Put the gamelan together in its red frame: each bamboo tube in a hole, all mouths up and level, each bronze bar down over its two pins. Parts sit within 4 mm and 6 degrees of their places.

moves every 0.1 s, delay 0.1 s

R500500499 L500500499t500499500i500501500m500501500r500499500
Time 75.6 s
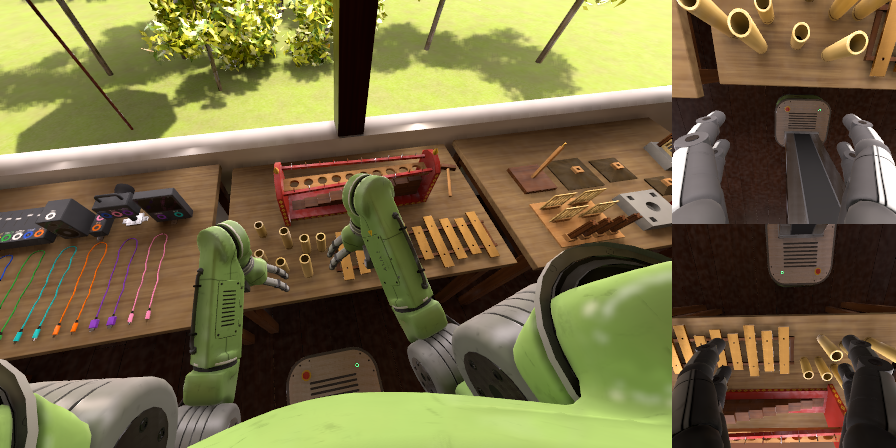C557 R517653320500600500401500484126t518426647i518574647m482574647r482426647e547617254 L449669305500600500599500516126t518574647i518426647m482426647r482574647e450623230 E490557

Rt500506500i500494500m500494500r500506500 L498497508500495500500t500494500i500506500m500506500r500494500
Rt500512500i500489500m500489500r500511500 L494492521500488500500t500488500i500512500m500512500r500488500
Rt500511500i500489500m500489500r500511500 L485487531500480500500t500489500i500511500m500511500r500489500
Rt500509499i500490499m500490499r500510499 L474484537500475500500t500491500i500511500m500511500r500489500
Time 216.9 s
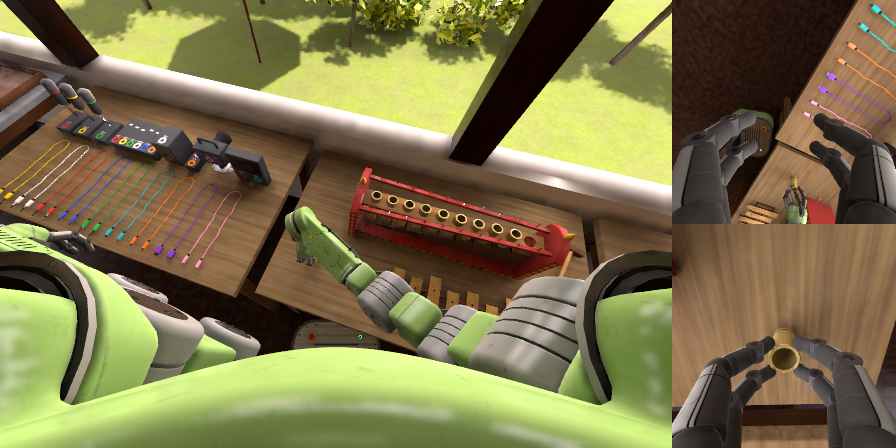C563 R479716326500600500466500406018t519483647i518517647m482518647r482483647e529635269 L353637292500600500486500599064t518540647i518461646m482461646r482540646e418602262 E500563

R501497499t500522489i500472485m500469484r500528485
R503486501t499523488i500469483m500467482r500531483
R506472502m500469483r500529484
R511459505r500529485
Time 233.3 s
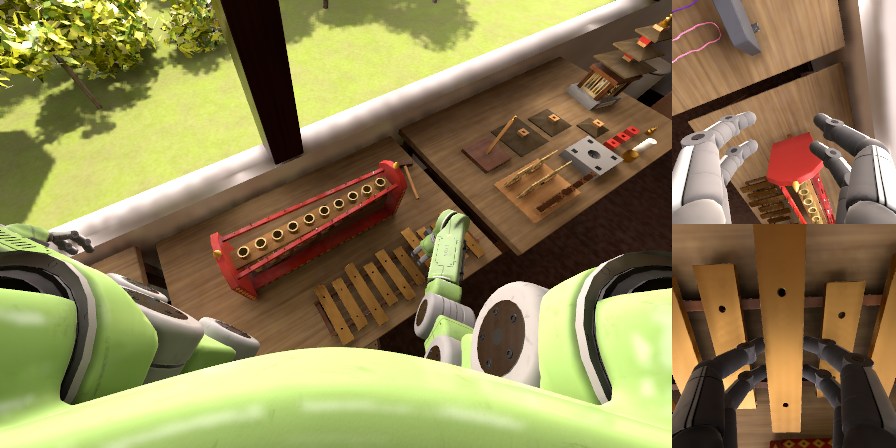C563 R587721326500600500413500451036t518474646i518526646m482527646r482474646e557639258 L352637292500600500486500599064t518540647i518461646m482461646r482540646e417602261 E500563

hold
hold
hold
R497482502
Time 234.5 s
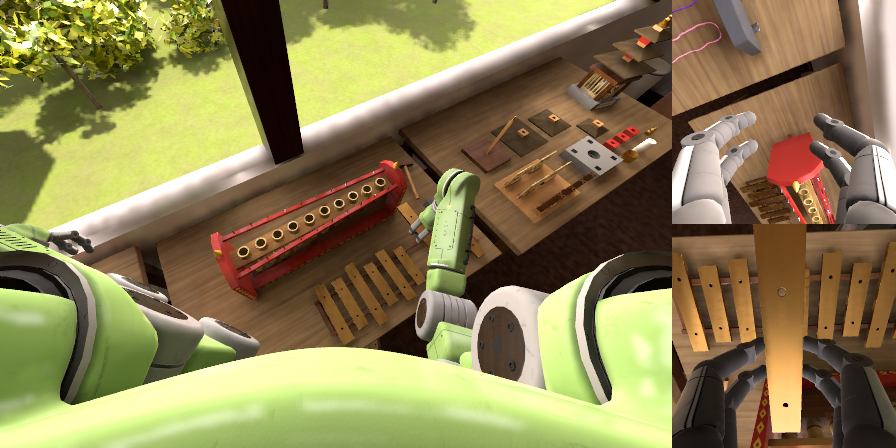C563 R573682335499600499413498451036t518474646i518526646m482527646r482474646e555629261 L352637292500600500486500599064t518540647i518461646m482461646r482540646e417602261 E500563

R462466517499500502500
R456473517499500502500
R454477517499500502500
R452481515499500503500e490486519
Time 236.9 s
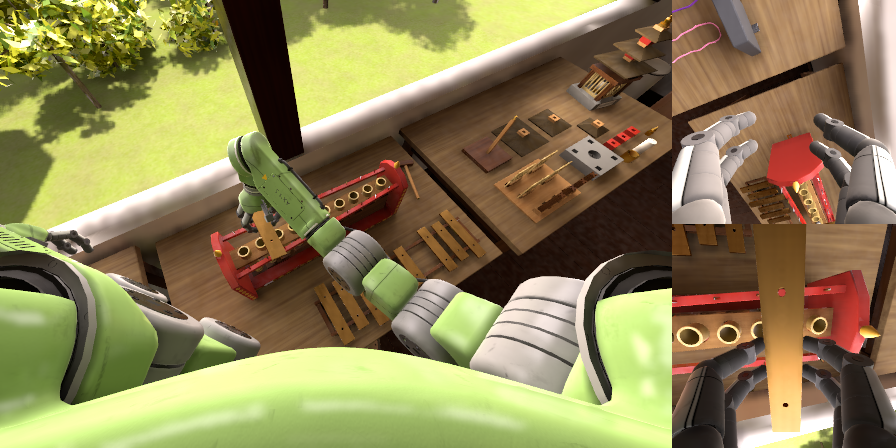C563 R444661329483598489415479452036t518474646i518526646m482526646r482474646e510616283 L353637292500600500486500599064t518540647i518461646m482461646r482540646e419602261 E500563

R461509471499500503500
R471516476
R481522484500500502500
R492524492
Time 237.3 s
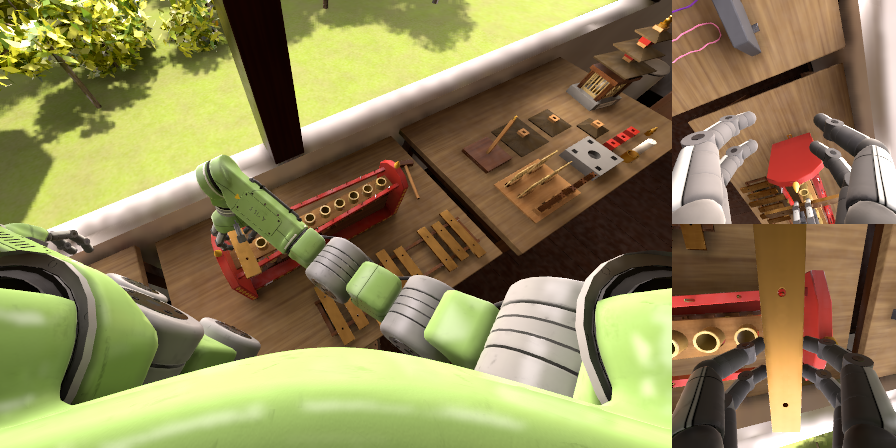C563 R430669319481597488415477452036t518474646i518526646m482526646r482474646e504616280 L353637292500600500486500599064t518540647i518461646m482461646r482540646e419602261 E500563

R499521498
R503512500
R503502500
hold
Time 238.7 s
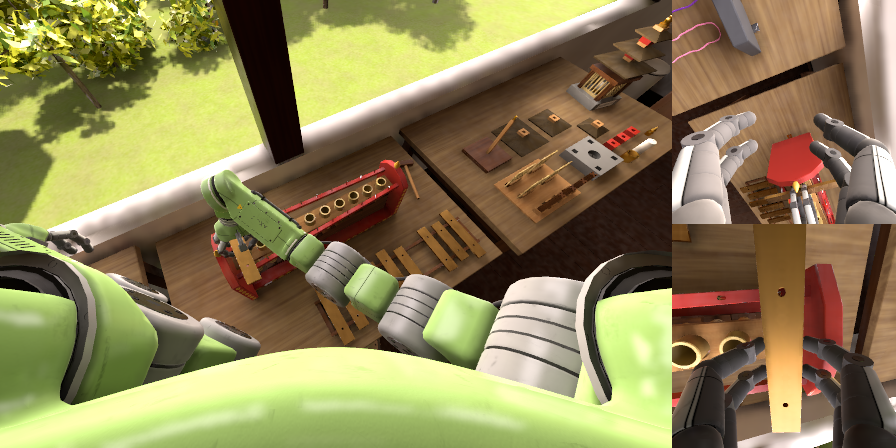C563 R429675319480597488415477452036t518474646i518526646m482526646r482474646e504618280 L353637292500600500486500599064t518540647i518461646m482461646r482540646e419602261 E500563

R501510499t500515495i500480494
R501508499
R501503499
hold
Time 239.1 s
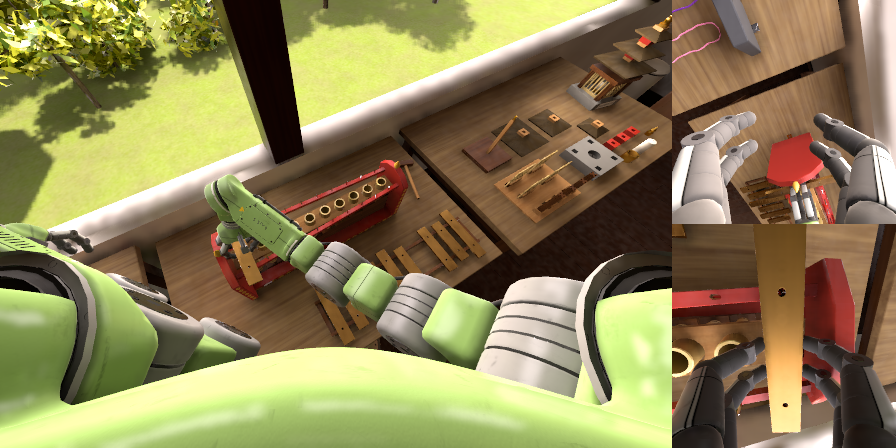C563 R429680319480597488415476452036t518474646i518526647m482526646r482474646e504619280 L353637292500600500486500599064t518540647i518461646m482461646r482540646e419602261 E500563

hold
R502500499t500511497i500485496m500485496r500515496
R503500499500500500500t500504499i500495499m500495499r500505499
R504498500499500501500t500499500i500501500m500501500r500499500
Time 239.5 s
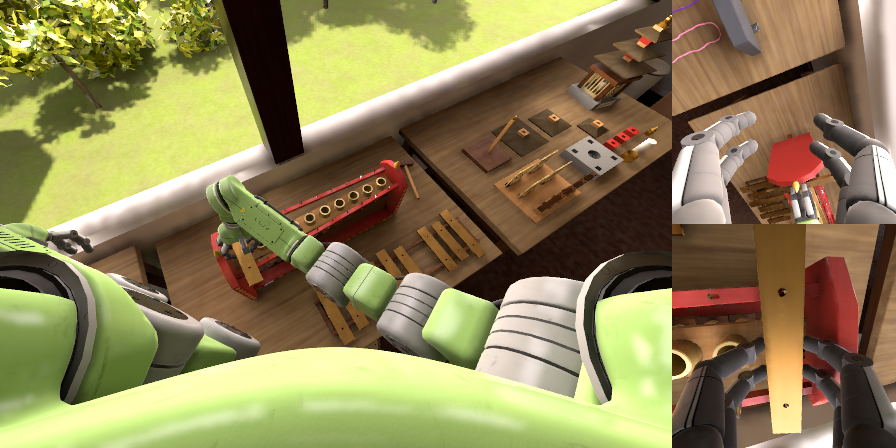C563 R429681319479597488416476452037t518474646i518527647m482527647r482474646e504619280 L353637292500600500486500599064t518540647i518461646m482461646r482540646e419602261 E500563

R505495501499500502500t500498500r500499500
R506492502499500502500t500498500i500501500m500501500r500498500
R507492501t500497500i500504500m500503500r500496500
R506488502t500492500i500509500m500509500r500491500
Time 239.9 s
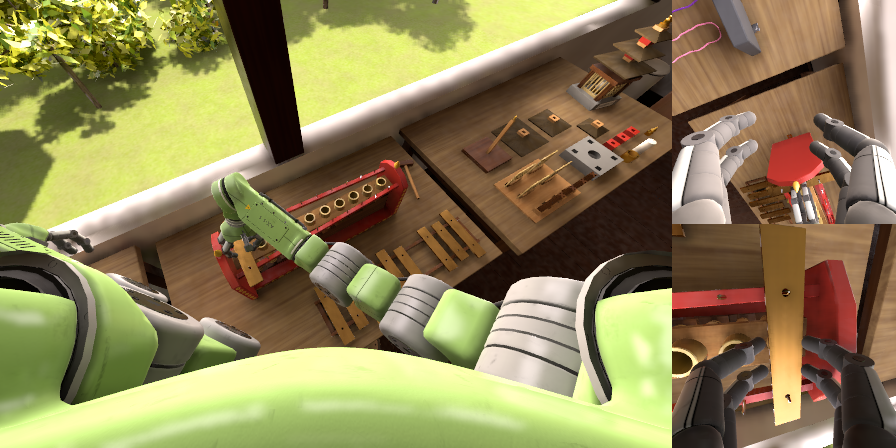C563 R430678320477596486416473453042t518471646i518529647m482529647r482472646e506620280 L353637292500600500486500599064t518540647i518461646m482461646r482540646e419602261 E500563

R505484502t500489500i500511500m500511500r500489500
R505477501r500491500
R507471500
R518469502500500499500
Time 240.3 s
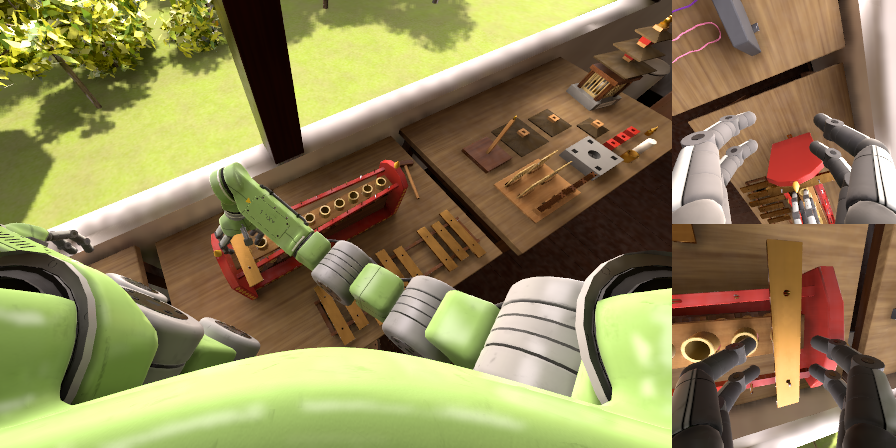C563 R433669321477596487416473453062t518461646i518539647m482539647r482461646e507619281 L353637292500600500486500599064t518540647i518461646m482461646r482540646e419602261 E500563

R532473504501500498500
R544484506501500498500
R553495507501500497500
R557504508501500496500e530508493
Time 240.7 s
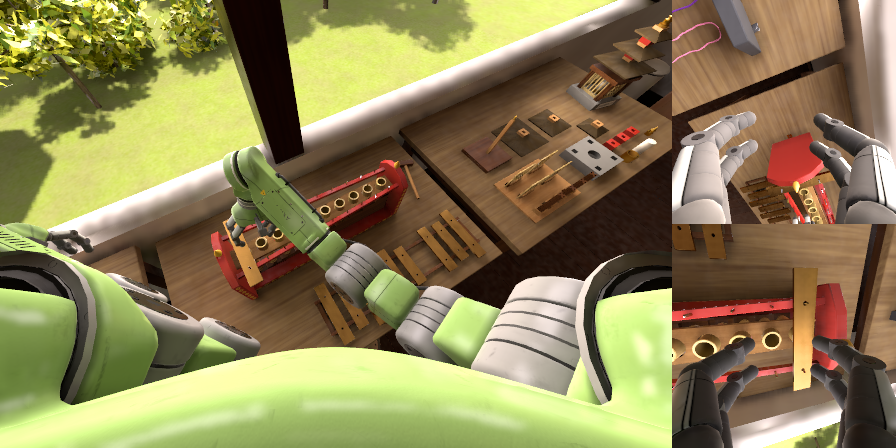C563 R450661324479597489415476453063t518460646i518540647m482540646r482460646e516622279 L353637292500600500486500599064t518540647i518461646m482461646r482540646e419602262 E500563

R556509507501500496500
R555513505501500496500
R555516504501500496500
R555517503502500497500
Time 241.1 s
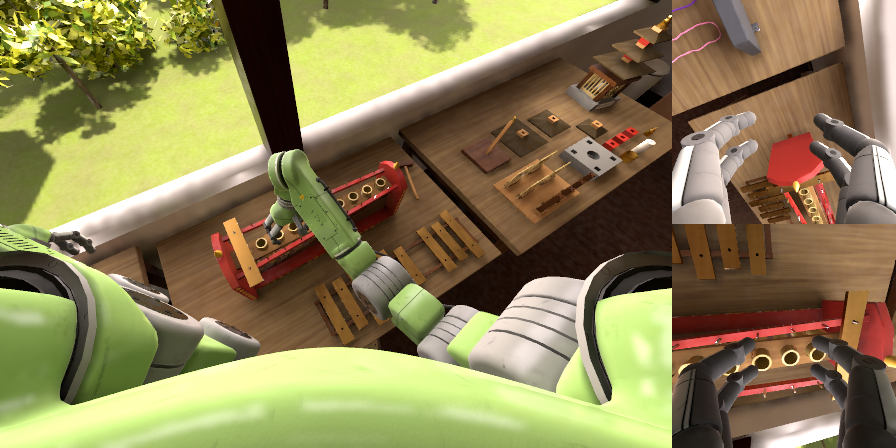C563 R473667326483598490414481452063t518460646i518540647m482540646r482460646e529627273 L353638292500600500486500599064t518540647i518461646m482461646r482540646e418603262 E500563

R555518502502499497500
R556519502501499496500
R555519501501500496500
R554521499502500497500
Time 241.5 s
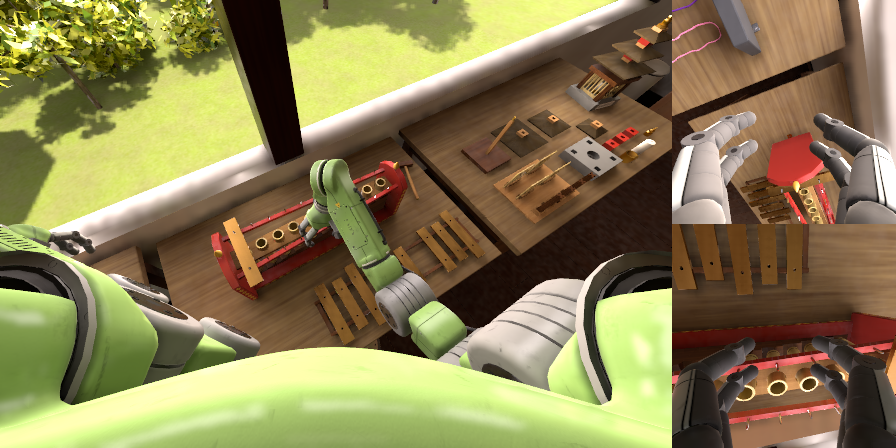C563 R497675327487599492414485452063t518460646i518540647m482540646r482460646e540632265 L353638292500600500486500599064t518540647i518461646m482461646r482540646e418603262 E500563

R553521499502500497500
R553522498501500496500
R553523497501500496500
R553523495502500497500
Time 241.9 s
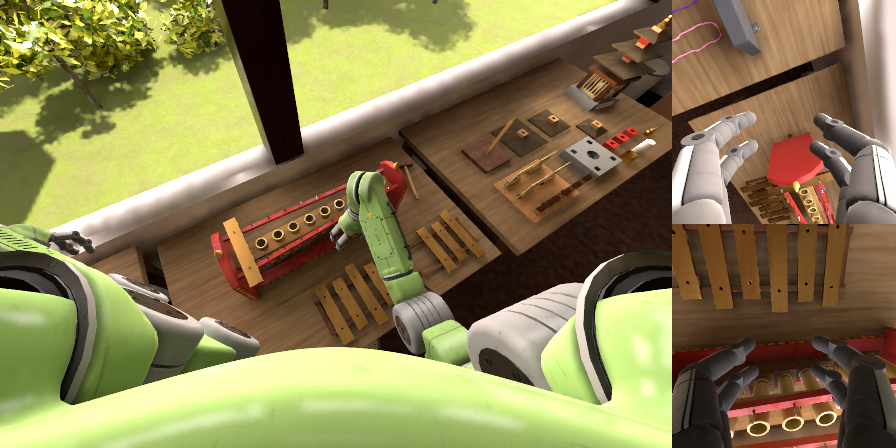C563 R519685327491599494413489451063t518460646i518540647m482540646r482460646e547635257 L352638292500600500486500599064t518540647i518461646m482461646r482540646e418603262 E500563

R553524495502500497500
R552525494502500497500
R551525494502500496500
R550526492
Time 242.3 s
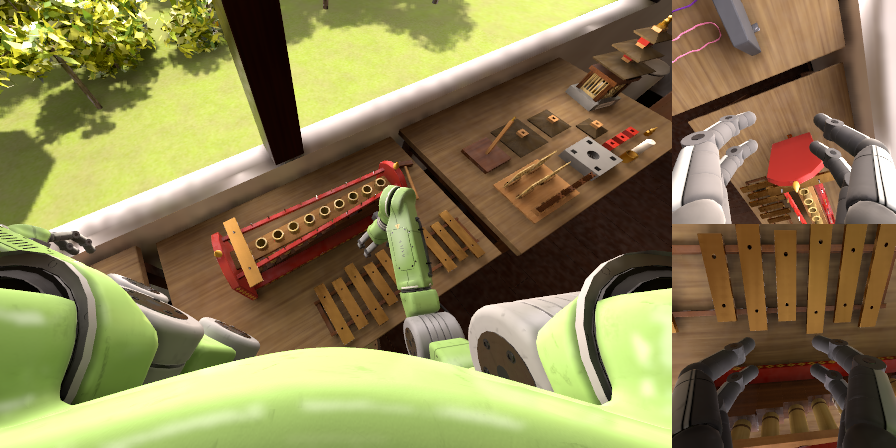C563 R541695324494600497413493451063t518460646i518540647m482540646r482460646e551638249 L352638292500600500486500599064t518540647i518461646m482461646r482540646e418603262 E500563

R550527492501500497500
R549529491502500497500
R547531491502500496500
R543535491e500502497 Le500501500
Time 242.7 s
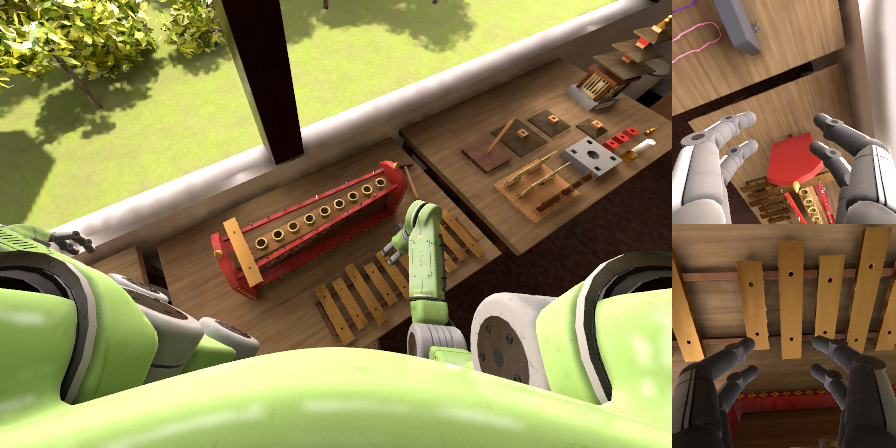C563 R562707321498600499413497451063t518460646i518540647m482540646r482460646e551640246 L352638292500600500486500599064t518540647i518461646m482461646r482540646e418603262 E500563

R537537492501500497500
R524534495
R512527497
R505515499501500499500
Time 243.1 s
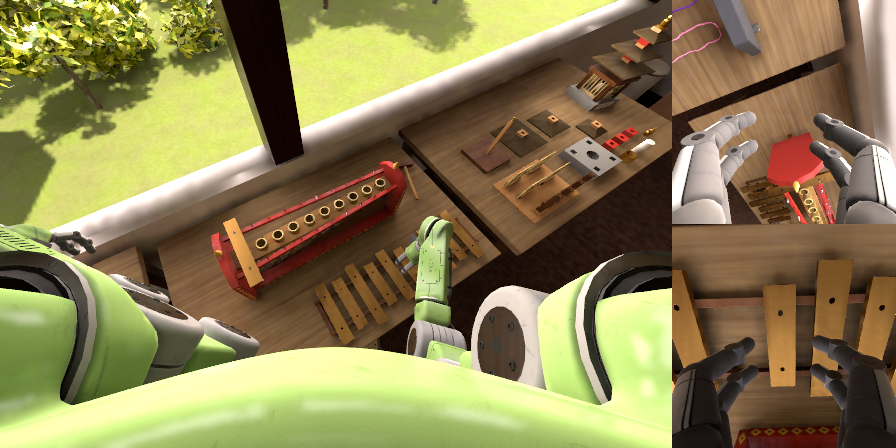C563 R573722318500600499413499451063t518460646i518540647m482540646r482460646e552642247 L352638292500600500486500599064t518540647i518461646m482461646r482540646e418603262 E500563

hold
hold
hold
hold
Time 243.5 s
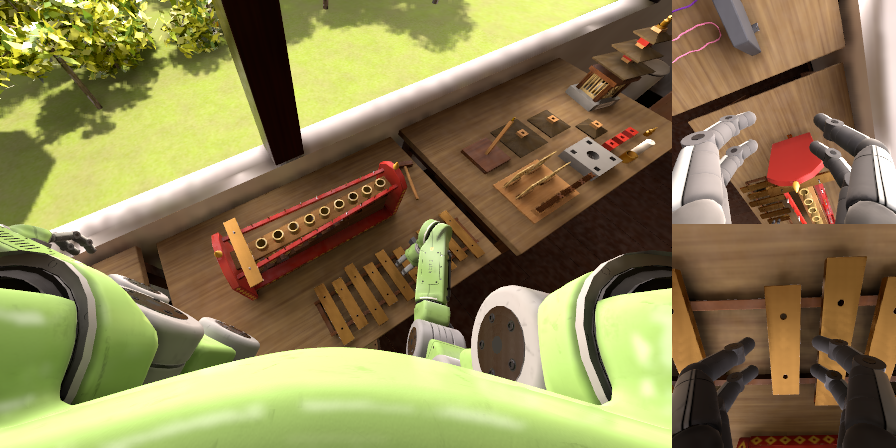C563 R573723318501600500413500451063t518460646i518540647m482540646r482460646e552642247 L352638292500600500486500599064t518540647i518461646m482461646r482540646e418603262 E500563

hold
hold
R500501499
hold
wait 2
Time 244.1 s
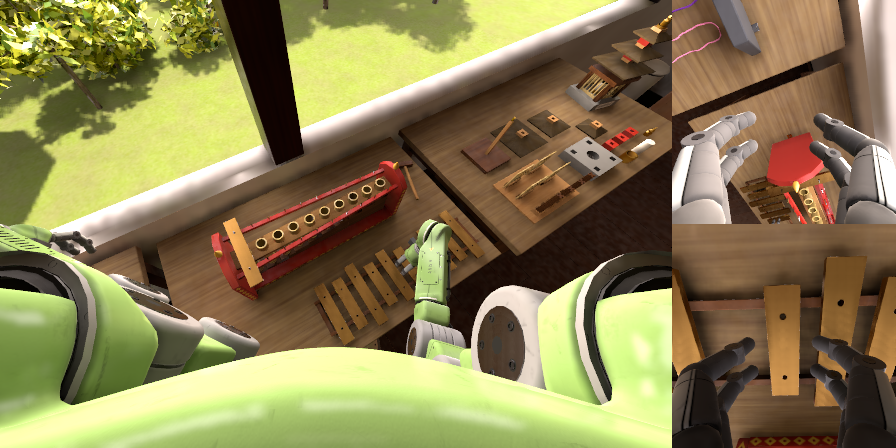C563 R573724318501600500413500451063t518460646i518540647m482540646r482460646e552642247 L352638292500600500486500599064t518540647i518461646m482461646r482540646e418603262 E500563

R501508500t500506500i500494500m500494500r500506500
R501516500t500511500i500489500m500489500r500511500
R500515499t500512500i500488500m500488500r500512500
R500510499t500511500i500488500m500488500r500512500
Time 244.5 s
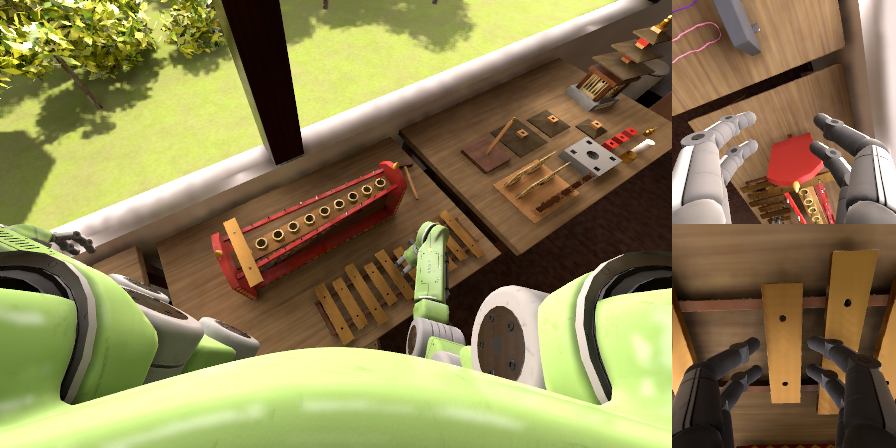C563 R573729318501600499413500451044t518470646i518531647m482531647r482469647e552643248 L352638292500600500486500599064t518540647i518461646m482461646r482540646e418603262 E500563

R501505499t500504499i500494498m500494499r500506499
Rt500508498i500488496m500488497r500511497
Rt500513496i500480493m500480493r500519494
Rt500514495i500479493m500479493r500520493
